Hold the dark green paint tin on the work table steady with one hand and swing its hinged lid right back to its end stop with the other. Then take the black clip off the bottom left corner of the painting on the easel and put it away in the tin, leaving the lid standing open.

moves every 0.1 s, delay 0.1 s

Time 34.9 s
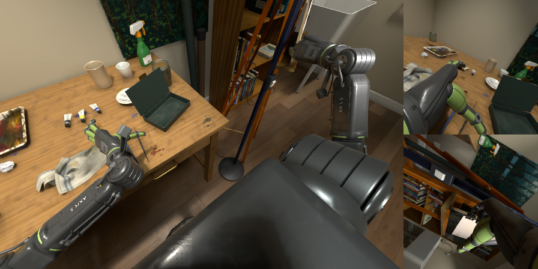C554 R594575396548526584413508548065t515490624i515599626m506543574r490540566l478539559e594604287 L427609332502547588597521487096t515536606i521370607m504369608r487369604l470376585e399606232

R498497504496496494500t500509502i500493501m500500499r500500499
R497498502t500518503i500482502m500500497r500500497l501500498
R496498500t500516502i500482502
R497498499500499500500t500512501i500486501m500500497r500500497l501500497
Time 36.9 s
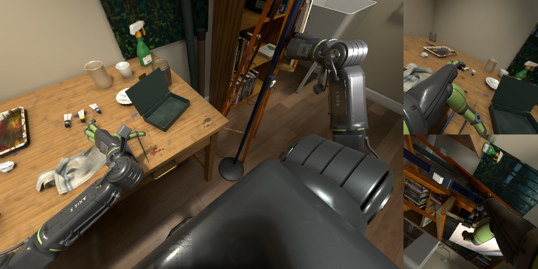C554 R588575399547526584412516544025t515519624i516575625m506544574r490540565l479539559e595600290 L426609332502547588597521487096t515536606i521370607m504369608r487369604l470376585e399606231

R499499499t500501500i499500500
R498499500t500510499i500491499m500500499r500500499l500500499
R497499500500499500500t500505500i500496500m501500500r500499500l501500500
R496499500t499500500m501500500r500499500
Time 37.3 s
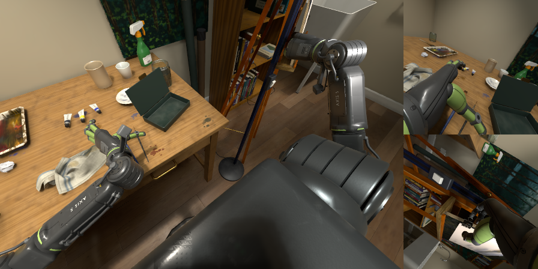C554 R588575399547526584412516544022t515521624i515573625m506544574r490540566l479539559e595600291 L427609332502547588597521487096t515536606i521370607m504369608r487369604l470376585e399606232

R496499500t501509499i501491499m500500499r500500499l500500499
R496498500t500503500i500496500m499500500r500501500l500499500
Rt500501500i500498500l500500501
R498499499t500513497i501487497m500500499r500500499l500500499
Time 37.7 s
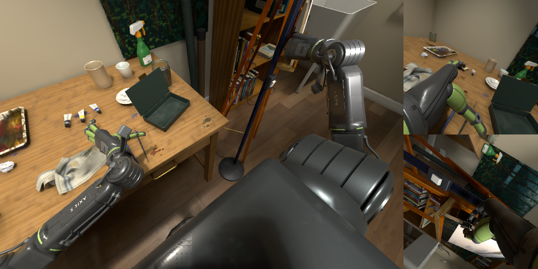C554 R587575399546526585411516543014t516527624i516567625m506544573r490540565l479539559e595600291 L427609332502547588597521487096t515536606i521370607m504369608r487369604l470376585e399606232

Rt499502500i499497500m500500501r500500501l500501500
Rt499501501i499498501m500500501
Rt501504499i501496499m500500501r500500501
Rt503522493i504478492m500500497r500500497l500500498
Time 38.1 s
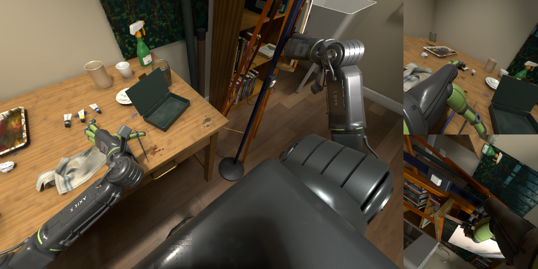C554 R586575399546526585411516543010t515529624i515565625m506543574r490540566l478539559e595600291 L427609332502547588597521487096t515536606i521370607m504369608r487369604l470376585e399606232

Rt505536483i507465482
Rt505537483i507464481m500500497r500500497l501500497
Rt504535483m500500497r500500497l501501498
Rm500500497r500500497l501501498
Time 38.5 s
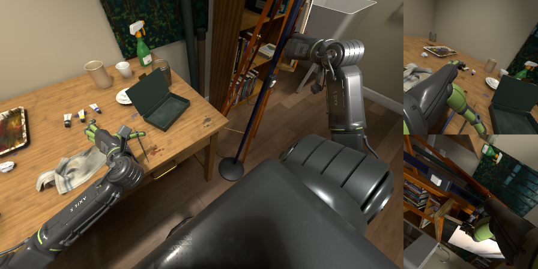C554 R586575399546527585411516543002t515534623i516559624m506543571r490540563l479540557e595600291 L427609332502547588597521486096t515536606i521370607m504369608r487369604l470376585e399606231

Rm500500497r500500497l500500498
Rm500500497r500500497l500500498
hold
Ri507467482m500500497r500501497l500501498
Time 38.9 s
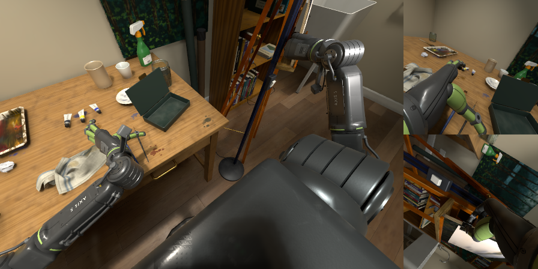C554 R586575399546526585411516543002t515535623i516559624m506544567r490540559l479540554e595600291 L427609332502547588597521487096t515536606i521370607m504369608r487369604l470376585e399606232

hold
hold
R499498498m500501498r500501499l500501498
R499498497
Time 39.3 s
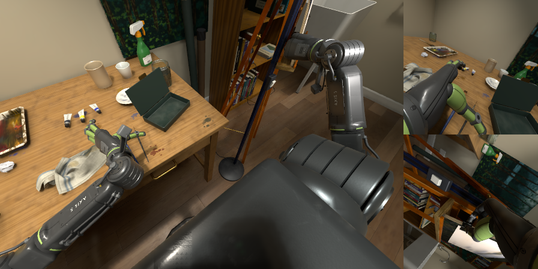C554 R586575399546527585411516543002t515535623i516560624m506544565r490541557l478541552e595600291 L427609332502547588597521487096t515536606i521370607m504369608r487369604l470376585e399606232

R498499496
R498499496m500501499r499501499
Re502498497
R499498498
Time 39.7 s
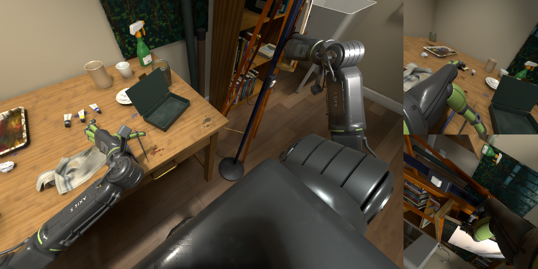C554 R586575398546527585411516543002t515535623i516560624m507545563r490542556l478542551e595600290 L427609332502547588597521487096t515536606i521370607m504369608r487369604l470376585e399606232

hold
hold
R499498497
R498498494
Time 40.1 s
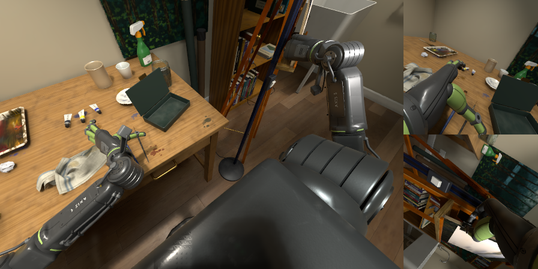C554 R586575398546526585411516543003t515535623i516560624m507545562r490542556l478542551e595600290 L427609332502547588597521487096t515536606i521370607m504369608r487369604l470376585e399606231

R496499490
R495499487
R495498485
R494498484
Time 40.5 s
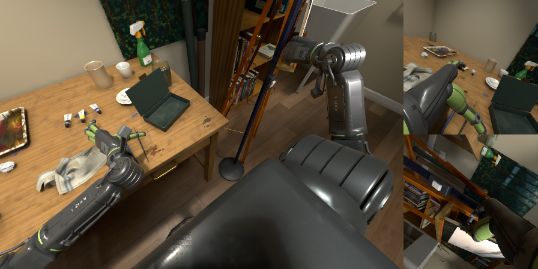C554 R584575394546526585411516543003t515535623i516559624m507545562r490542556l478542551e595602288 L427609332502547588597521487096t515536606i521370607m504369608r487369604l470376585e399606231

R493498480499496500500
R493497476497492500500
R490497472495489501500
R487497470494486501500
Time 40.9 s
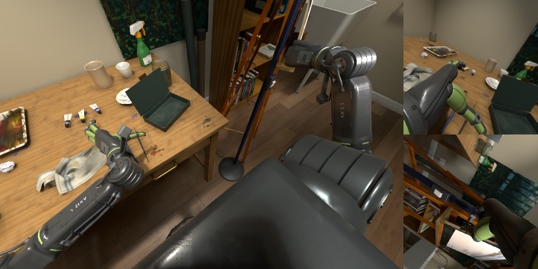C554 R581575385539529587408517536003t515535623i516559624m507545562r490542556l478542551e595604283 L427609332502547588597521487096t515536606i521370607m504369608r487369604l470376585e399606231

R483497473493484501500
R479497478492483501500
R475497481492483501500e508490502
R473497482492483501500
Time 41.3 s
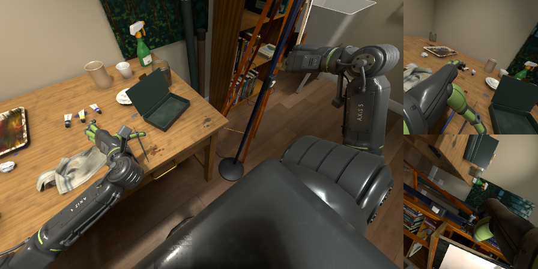C554 R574574376521537590403518515003t515535623i516559624m507545562r490542556l478542551e597602281 L427609332502547588597521487096t515536606i521370607m504369608r487369604l470376585e399606232

R472498483493483501500
R471499485493483501500
R468501488493483501500
R465503490493484501500
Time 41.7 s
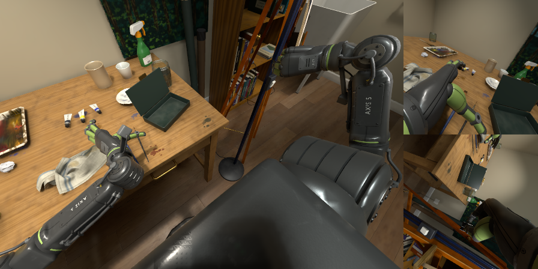C554 R560575368495549587402516485003t515535623i516559624m507545562r490542556l478542551e599598283 L427609332502547588597521487096t515536606i521370607m504369608r487369604l470376585e399606232

R459507492493486501500
R455510494494488501500
R452513496496490501500t505534482r500501500
R451515498497492501500
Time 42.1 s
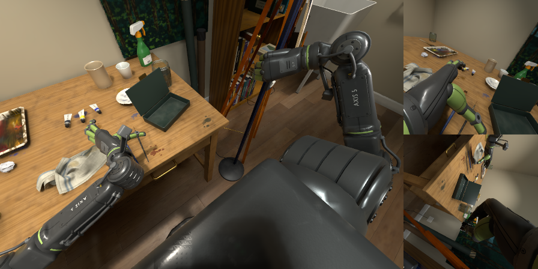C554 R541579364478556580407512465003t515535623i516559624m507545562r490542556l478542551e600595288 L427609332502547588597521487096t515536606i521370607m504369608r487369604l470376585e399606232

R451516501497493501500
R451517503497492501500
R451518503497492501500
R451517503498493501500e499477526
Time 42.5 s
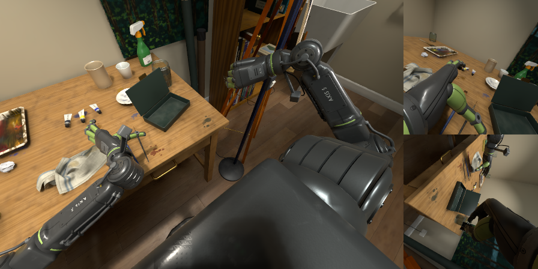C554 R523586365470560574411510456002t515535623i516560624m507545562r490543556l478542551e600591295 L427609332502547588597521487096t515536606i521370607m504369608r487369604l470376585e399606232

R451516503498493501500
R452516503497492501500
R459513503498493501500
R469511503499496501500e491476523
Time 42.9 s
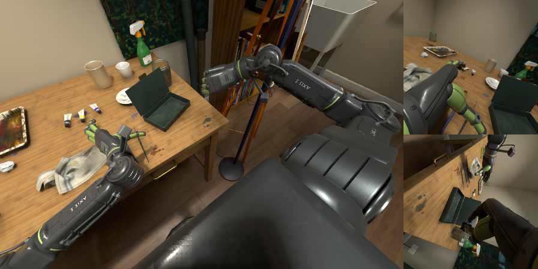C554 R500595366461563567417507445002t515535623i516560624m507545562r490543556l478542551e599577308 L427609332502547588597521487096t515536606i521370607m504369608r487369604l470376585e399606232

R474509502499497501500e485502517
R471510502498495501500e473529517
R461515504498493501500e461543519
R454520506497493501500
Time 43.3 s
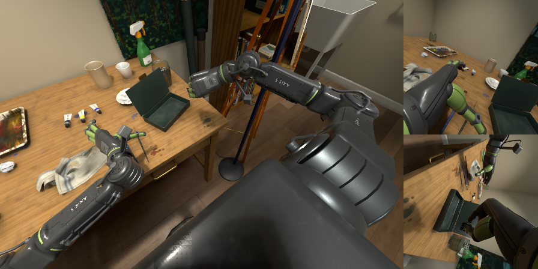C554 R489599367457565563420505440002t515535623i516560624m507545562r490543556l478542551e592577317 L427609332502547588597521487096t515536606i521370607m504369608r487369604l470376585e399606232

R453523508497493501500
R459525510498494501500
R467525512499496500500
R476522511499497500500
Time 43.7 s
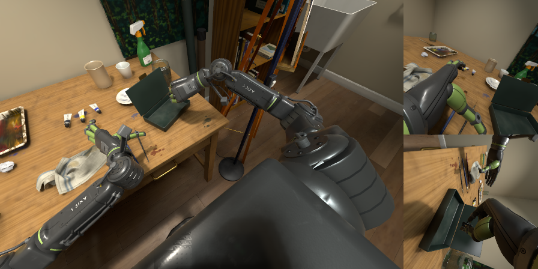C554 R470610370450567555426501432002t515535623i516560624m507545562r490543556l478542551e572592324 L427609332502547588597521487096t515536606i521370607m504369608r487369604l470376585e400606231

R484515508
R492508504500499501500
R497502501
hold
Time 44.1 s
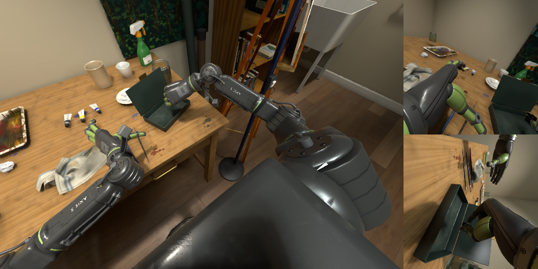C554 R462618374448567553429500430002t515535623i516560624m507545562r490543556l478542551e562596326 L427609332502547588597521487096t515536606i521370607m504369608r487369604l470376585e400606231

hold
R500500499
R499504499
R499509498
R499512498
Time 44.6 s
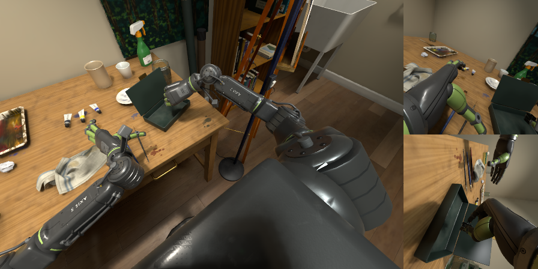C554 R462619375448567553429500430002t515535623i516560624m507545562r490543556l478542551e562597326 L427609332502547588597521486096t515536606i521370607m504369608r487369604l470376585e400606231

R499514499
R499515499
R499514499
R499511498
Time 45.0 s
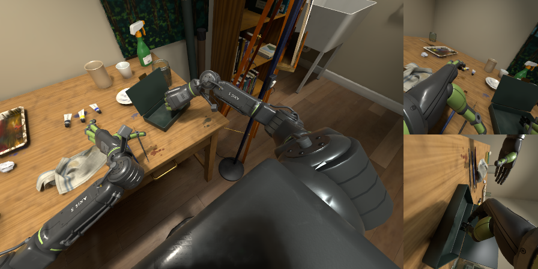C554 R462625375448567553429500430002t515535623i516560624m507545562r490543556l478542551e561599324 L427609332502547588597521486096t515536606i521370607m504369608r487369604l470376585e400606231

R499508498
R499504499
R499501499
hold
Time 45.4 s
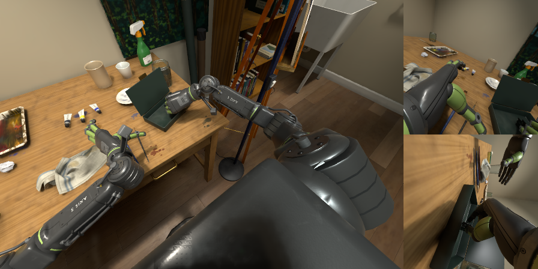C554 R461629374448567553429500430002t515535623i516560624m507545562r490543556l478542551e561601323 L427609332502547588597521487096t515536606i521370607m504369608r487369604l470376585e400606231

hold
Rt504526489i505474488
Rt501509497i501491497
Rt500499500i500501500
Rt500497500i500503500
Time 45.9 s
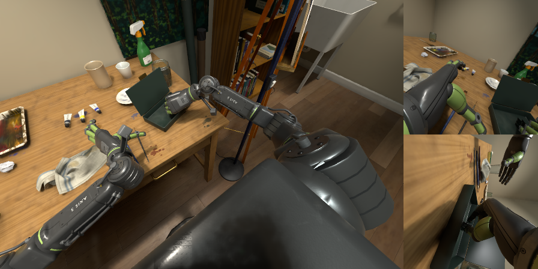C554 R461629374448567553429500430003t515534623i516560624m507545562r490543556l478542551e561601323 L427609332502547588597521487096t515536606i521370607m504369608r487369604l470376585e400606231

Rt500499499i500500499
Ri500500499
hold
hold
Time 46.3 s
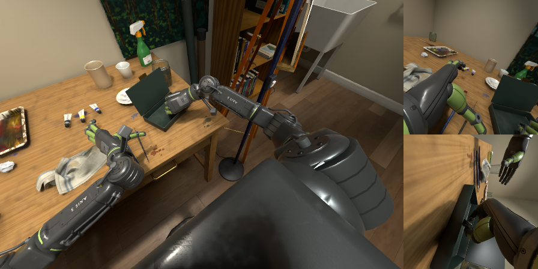C554 R461629374448567553429500430011t515529623i515565624m507545562r490543556l478542551e561601323 L427609332502547588597521487096t515536606i521370607m504369608r487369604l470376585e400606231

Rt500494501i500506501m500499503r500499502l500499501
Rt500493501i500508501m500499506r500500504l501497503
Ri500506501r500499504l500499504
R500499499m500500506r500497504l500499503
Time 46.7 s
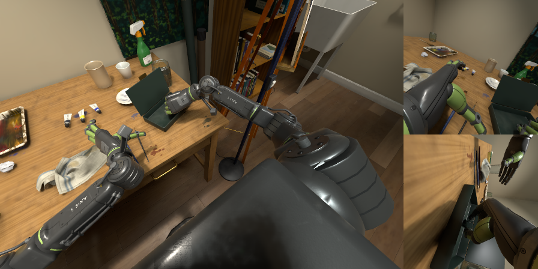C554 R461629375448567553429500430017t515525624i515570625m507544565r490542558l478541552e561601323 L427609332502547588597521487096t515536606i521370607m504369608r487369604l470376585e400606231

Rt500493500i500505500m500500505r500498504l501499505
Rt500493500i500506500m500499505r500499505
Rl501500504
Rl500500502
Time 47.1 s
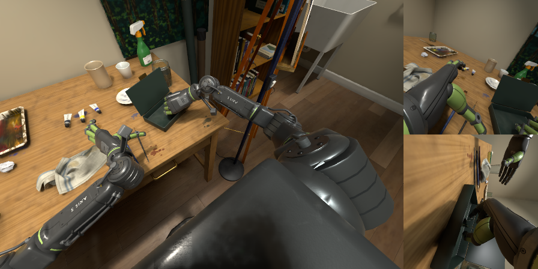C554 R461629375448567553429500430027t515518624i515576625m507544572r490540564l479539558e561601323 L427609332502547588597521487096t515536606i521370607m504369608r487369604l470376585e400606231

R500498498t501495500i500505500r500500501
R501495498t501488500i500512500
R502490497
R503483495
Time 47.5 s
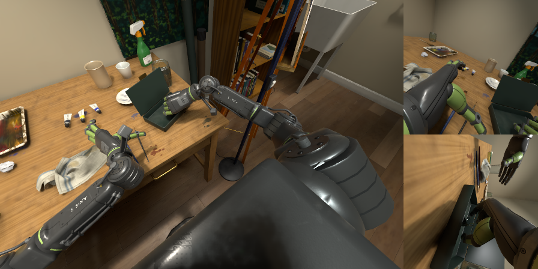C554 R462629374448567553429500430036t515511624i515583625m507543574r490540566l479539559e561601323 L427609332502547588597521487096t515536606i521370607m504369608r487369604l470376585e400606231

R505478493
R507474492
R509471490
R512466487
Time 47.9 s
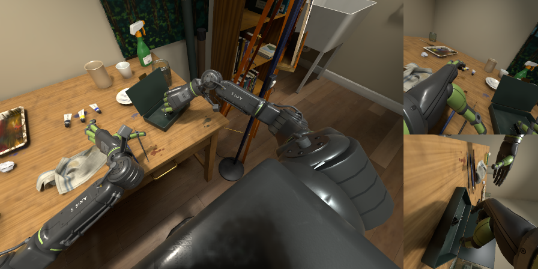C554 R463622373448567553429500430047t516504624i515589625m507543574r490540566l479539559e565597324 L427609332502547588597521486096t515536606i521370607m504369608r487369604l470376585e400606231

R514463484
R516460482
R516461482
R515464483
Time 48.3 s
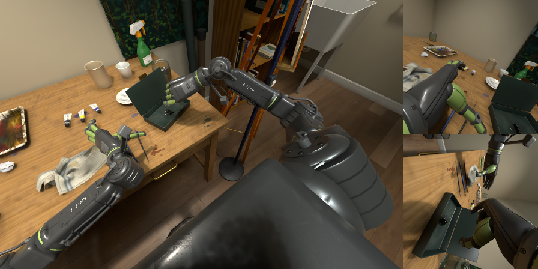C554 R469607367448567553429500430047t516504624i515590625m507543574r490540566l479539559e572590325 L427609332502547588597521486096t515536606i521370607m504369608r487369604l470376585e400606231

R512469486
R509477489
R505485493
R502493496
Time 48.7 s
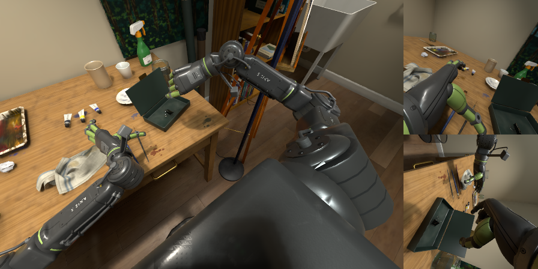C554 R475592361448567553429500430047t516504624i515590625m507543574r490540566l479539559e579583325 L427609332502547588597521486096t515536606i521370607m504369608r487369604l470376585e400606231

hold
hold
hold
hold
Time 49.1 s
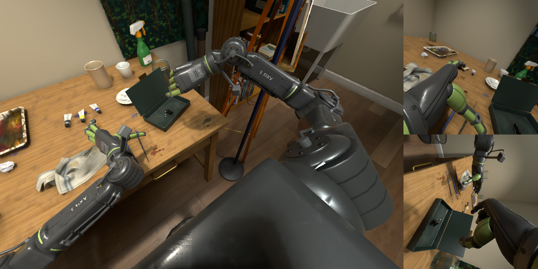C554 R475591360448567553429500430047t516504624i515590625m507543574r490540566l479539559e579582325 L427609332502547588597521487096t515536606i521370607m504369608r487369604l470376585e400606231

hold
hold
hold
hold
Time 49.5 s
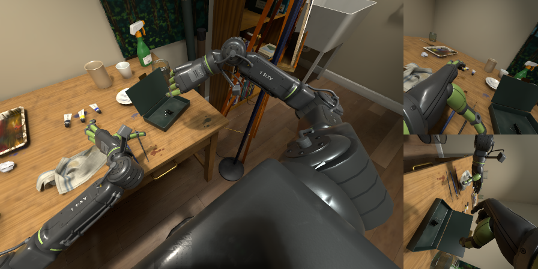C554 R475591360448567553429500430047t516504624i515590625m507543574r490540566l479539559e579582325 L427609332502547588597521487096t515536606i521370607m504369608r487369604l470376585e400606231

hold
hold
hold
hold
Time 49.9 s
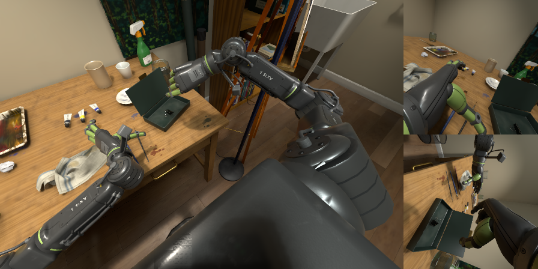C554 R475591360448567553429500430047t516504624i515590625m507543574r490540566l479539559e579582325 L427609332502547588597521487096t515536606i521370607m504369608r487369604l470376585e400606231

done
